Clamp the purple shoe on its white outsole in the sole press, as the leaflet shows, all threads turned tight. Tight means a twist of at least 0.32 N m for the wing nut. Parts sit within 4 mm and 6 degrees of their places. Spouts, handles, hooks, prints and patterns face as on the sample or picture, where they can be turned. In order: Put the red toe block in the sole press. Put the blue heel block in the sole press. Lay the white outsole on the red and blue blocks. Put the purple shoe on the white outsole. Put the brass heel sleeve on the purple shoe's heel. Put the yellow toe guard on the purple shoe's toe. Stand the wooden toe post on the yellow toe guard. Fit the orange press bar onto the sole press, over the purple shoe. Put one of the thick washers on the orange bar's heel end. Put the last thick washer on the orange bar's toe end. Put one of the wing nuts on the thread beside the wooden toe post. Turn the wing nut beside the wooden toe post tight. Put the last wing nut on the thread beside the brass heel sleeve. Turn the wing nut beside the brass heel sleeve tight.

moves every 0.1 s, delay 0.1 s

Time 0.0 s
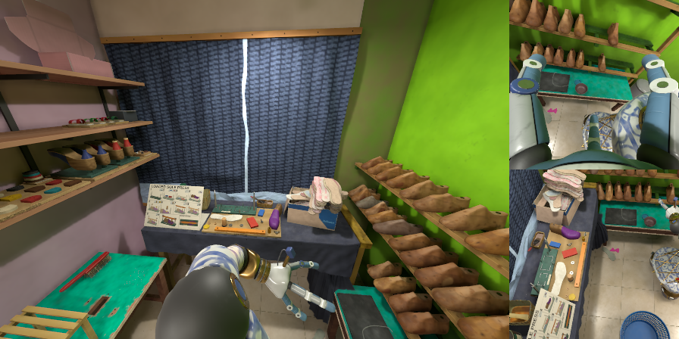C521 R542622333592535483473526407142t500418647i571541647m429541647e485550281 E487521

hold
R500497500
R500491500e500491500
R500483500e499483501
R500477500e500477500
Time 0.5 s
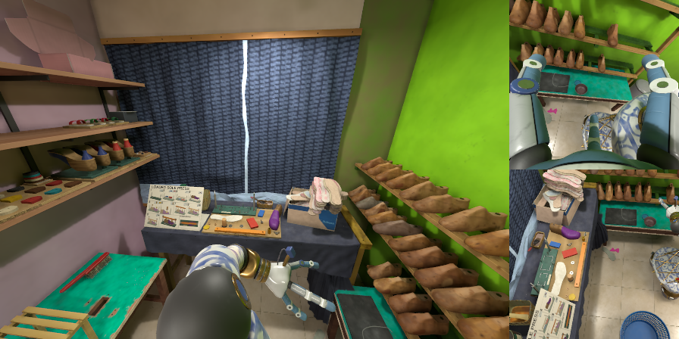C521 R542622333592535483473526407142t500418647i571541647m429541647e486551280 E487521

R500472500e504475498
R501474500e503476498
R501478500e501479500
R500480500e499480500
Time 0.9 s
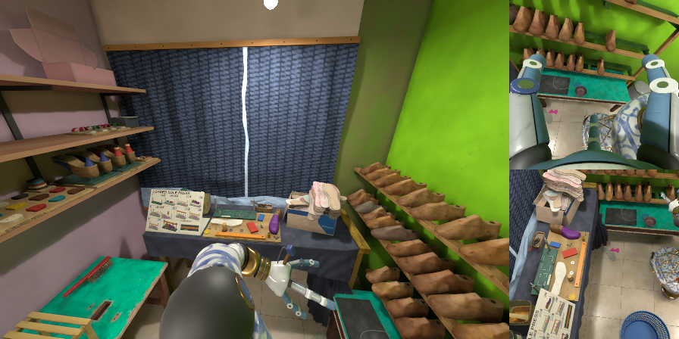C521 R542621333592535483473526407142t500418647i571541647m429541647e487550280 E487521

R500480500e499480500
R500482500e498481501
R500487500e495483503
hold
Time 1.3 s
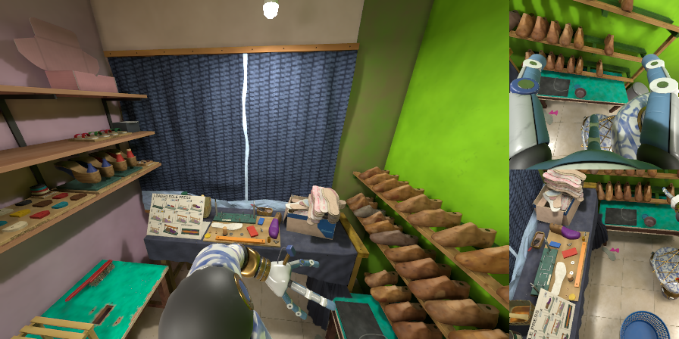C521 R542621333592535483473526407142t500418647i571541647m429541647e486550280 E487521

hold
hold
hold
hold
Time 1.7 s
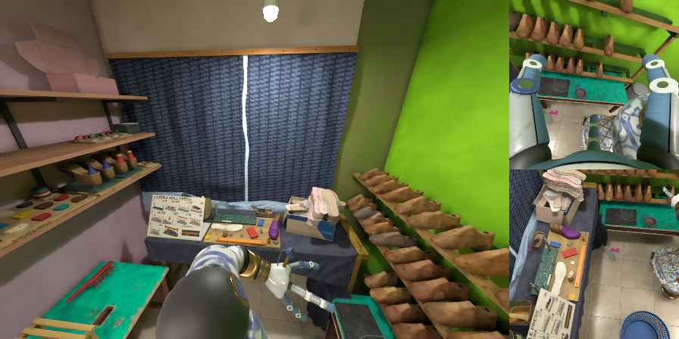C521 R542623333592535483473526407142t500418647i571541647m429541647e485550281 E487521

hold
R500499500498500500500
R501500500495499499500
R503501500492497499500
R504501500488495499500e504499507
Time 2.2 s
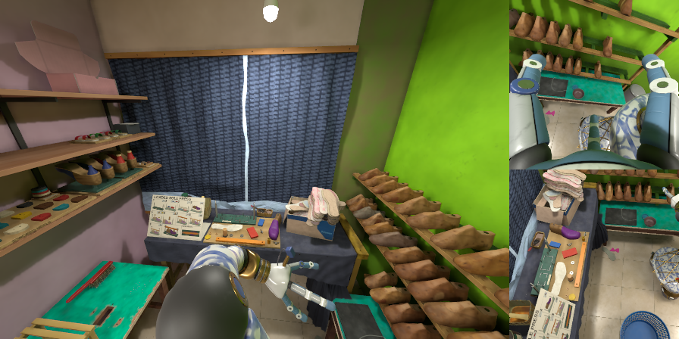C521 R542623333592533482474522406142t500418647i571541647m429541647e485550281 E487521

R505501500483494498500e506499511
R506502501479493497500e506501514
R506502502475492497500e506501516
R507502502471492498500e508501517
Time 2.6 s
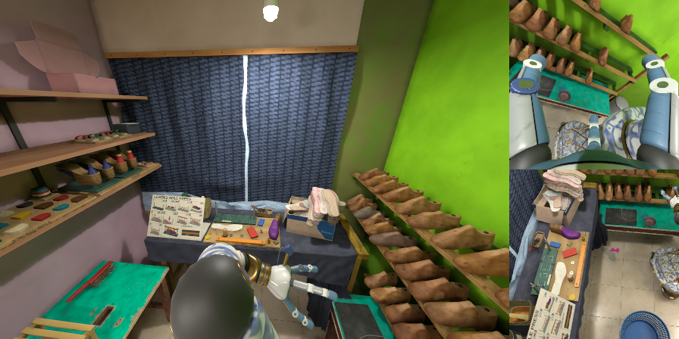C521 R544623333595525483483497401142t500418647i571541647m429541647e487550285 E487521

R508503503468491498500e509501519
R507503505465490498500e512500520
R506503507462489498500e514500521
R506503509460488498500e517500520
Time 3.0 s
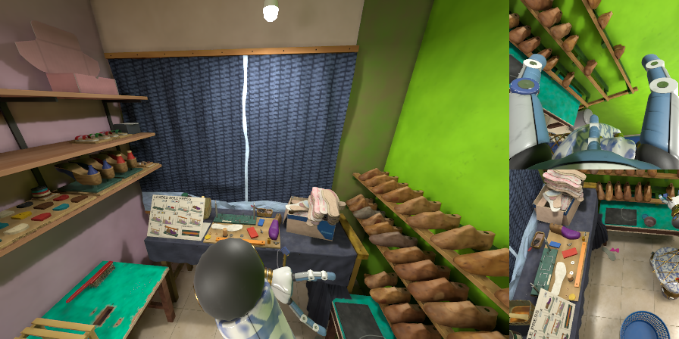C521 R547624335598514487495451413142t500418647i571541647m429541647e490551294 E487521

R505503510458487498500e520500520
R503503512458487498500e522499519
R502503515457486498500e524499518
R500502517457485498500e527498517
